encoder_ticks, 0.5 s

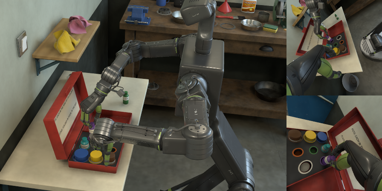R joints 76 6 -85 94 -128 65 -139, 447 149 945, 1 0 -100, 65 76 0, 12, tips 15 32 124, 23 60 125, 6 58 125, -10 43 56, -22 42 51. L joints 55 102 -61 111 129 -65 -69, 321 400 1003, 1 1 -100, -35 94 0, 63, tips 15 -8 125, 24 -85 126, 7 -86 126, -10 -40 66, -22 -39 60. Torso joints 440. Base. Camera 37 1476 1965, 12 -84 -53, -98 -17 5
2912,2117,1084,3112,594,2790,467,12,15,32,124,23,60,125,6,58,125,-10,43,56,-22,42,51,2678,3211,1356,3313,3511,1304,1264,63,15,-8,125,24,-85,126,7,-86,126,-10,-40,66,-22,-39,60,440,0,0,2048

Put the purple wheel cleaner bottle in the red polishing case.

2908,2113,1081,3105,594,2783,460,0,15,45,120,22,54,123,6,50,122,-10,43,56,-22,42,51,2678,3211,1355,3312,3512,1304,1263,63,15,-7,125,24,-85,126,7,-86,126,-10,-40,66,-21,-39,60,440,0,0,2048
